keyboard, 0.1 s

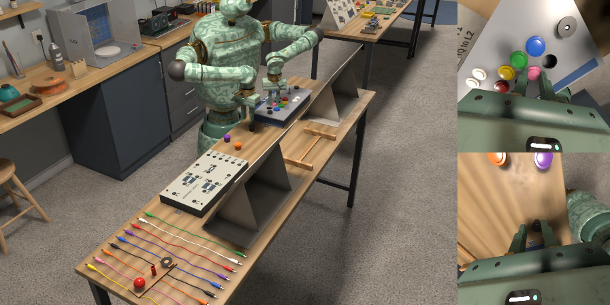R 41 948 1674, 0 100 0, -79 0 61, 30. L 174 963 1843, -1 100 1, -100 -1 -2, 23. Base. Camera 1035, -3 56 83, 100 5 0

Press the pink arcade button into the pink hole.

L> x23
